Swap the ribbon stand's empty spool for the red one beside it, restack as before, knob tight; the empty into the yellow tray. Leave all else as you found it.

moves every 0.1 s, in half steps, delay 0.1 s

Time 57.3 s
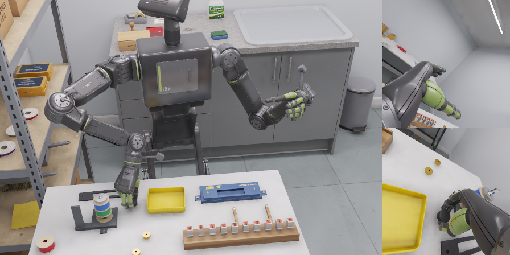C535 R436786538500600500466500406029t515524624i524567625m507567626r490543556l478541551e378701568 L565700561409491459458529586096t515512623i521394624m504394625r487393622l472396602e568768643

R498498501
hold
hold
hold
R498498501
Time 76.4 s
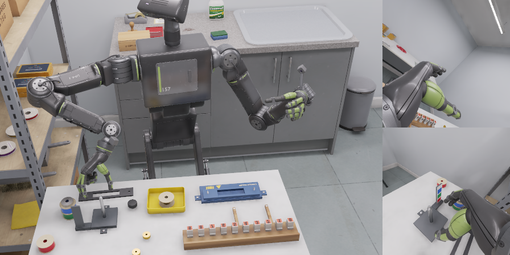C535 R405767532520587454408500461074t515502624i524591626m506591625r491540566l479539559e356698590 L565700561409491459458529586096t515512623i521394624m504394625r487393622l472396602e568769643

R401498462498508501500
R403498461498508501500
R403498461497508499500
R402500459497506499500
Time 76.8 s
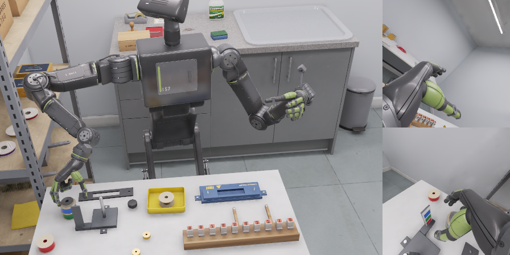C535 R383767523518586453406500465074t515502624i524591626m506591625r491540566l479539559e349700604 L565700561409491459458529586096t515512623i521394624m504394625r487393622l472396602e568769643

R410508450497506499500
R423518439498506501500
R449534428498506501500
R473546422
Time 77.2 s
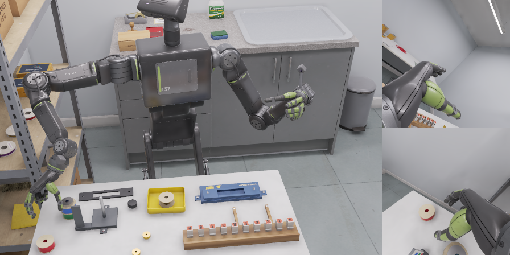C535 R365770511516586451405500469074t515502624i524591626m506591625r491540566l479539559e348700606 L565700561409491459458529586096t515512623i521394624m504394625r487393622l472396602e568769643

R496546432
R510534452
R511518477
hold
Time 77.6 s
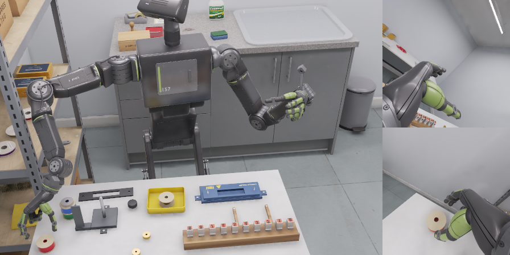C535 R363779498516586451405500470074t515502624i524591626m506591625r491540566l479539559e355701592 L565700561409491459458529586096t515512623i521394624m504394625r487393622l472396602e568769643

hold
hold
hold
hold
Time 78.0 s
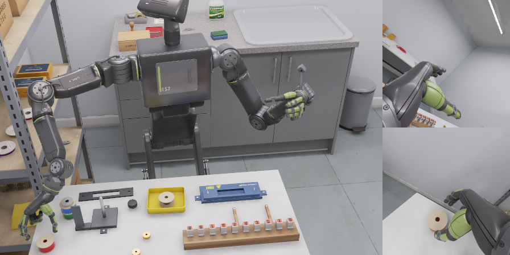C535 R364780498515585450404500471074t515502624i524591626m506591625r491540566l479539559e356702591 L565700561409491459458529586096t515512623i521394624m504394625r487393622l472396602e568769643

R503498501
R504498502
hold
hold
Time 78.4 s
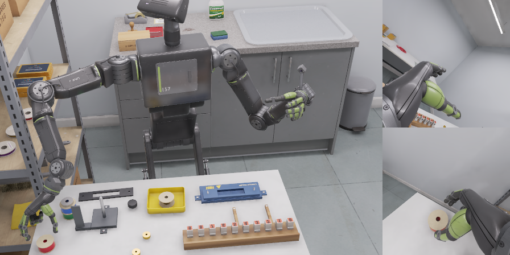C535 R364780497515585450404500471074t515502624i524591626m506591625r491540566l479539559e356702590 L565700561409491459458529586096t515512623i521394624m504394625r487393622l472396602e568769643

hold
R510512494
R515528486
R515536486
R511532491
